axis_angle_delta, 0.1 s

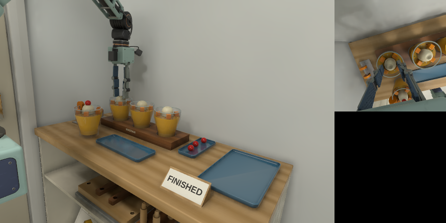R 577 248 143, 0 0 -100, 0 -100 0, 47. Base. Camera -2 -445 298, 77 59 -25, 62 -78 6

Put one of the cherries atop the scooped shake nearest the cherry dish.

position: 0.1 -1.5 2.4; gripper: 3.2
base: 0.0 0.0 0.0
